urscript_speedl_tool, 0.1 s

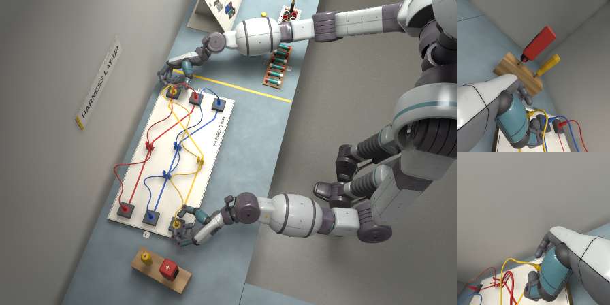R -167 1429 919, -26 29 -92, -92 21 32, 22, tips 24 29 133, 25 87 135, 9 54 93. L -126 1430 380, -91 25 33, 29 -18 94, 22, tips 24 -29 134, 25 -88 135, 9 -54 93. Base. Camera 1495, 4 91 41, 100 -4 0

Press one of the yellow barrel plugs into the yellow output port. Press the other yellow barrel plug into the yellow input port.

speedl(in_tool([0.003, 0.003, -0.023, 0.00, 0.00, 0.00]), a=5) # right
rq_move(208) # right
set_thumb([0.000, 0.000, 0.000]) # right
set_index([0.000, 0.000, 0.000]) # right
set_middle([0.000, 0.000, 0.000]) # right
speedl(in_tool([0.011, -0.003, -0.026, 0.00, 0.00, 0.00]), a=5) # left
rq_move(209) # left
set_thumb([0.000, 0.000, 0.000]) # left
set_index([0.000, 0.000, 0.000]) # left
set_middle([0.000, 0.000, 0.000]) # left
set_base([0.000, 0.000, 0.00])
